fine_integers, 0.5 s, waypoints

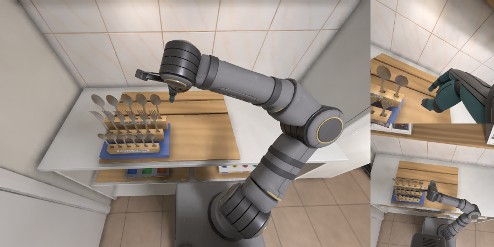R 367 181 274, 7 24 -97, 95 -31 0, 12, tips 12 22 104, 13 57 106, 5 37 62. Base. Head -2 53. Camera 13 156 596, 60 -2 -80, -3 -100 0
36726,18105,27366,-24063,-17539,-2975,1157,1245,2239,10444,1277,5653,10579,544,3659,6212,0,0,0,-336,9273

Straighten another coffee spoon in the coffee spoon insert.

done
